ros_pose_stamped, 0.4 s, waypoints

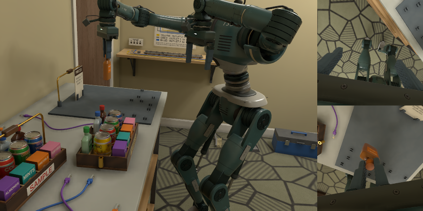R 570 -162 1071, 0 0 -100, 8 -100 0, 17. L 321 145 1092, 0 0 -100, 0 -100 0, 110. Base. Camera 959 989 1304, -46 -81 -35, -88 47 6
right_pose: {position: {x: 0.5696, y: -0.1618, z: 1.0710}, orientation: {x: -0.999, y: -0.039, z: 0.001, w: 0.000}}
right_gripper: {position: 0.0169}
left_pose: {position: {x: 0.3215, y: 0.1452, z: 1.0924}, orientation: {x: 1.000, y: 0.001, z: 0.000, w: 0.000}}
left_gripper: {position: 0.1100}
base: {forward: 0.0000, left: 0.0000, turn_left: 0.000}

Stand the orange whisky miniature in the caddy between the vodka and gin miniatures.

right_pose: {position: {x: 0.5962, y: -0.1397, z: 1.0703}, orientation: {x: -1.000, y: 0.004, z: -0.006, w: 0.001}}
right_gripper: {position: 0.0114}
left_pose: {position: {x: 0.3213, y: 0.1452, z: 1.0922}, orientation: {x: 1.000, y: 0.001, z: 0.000, w: 0.001}}
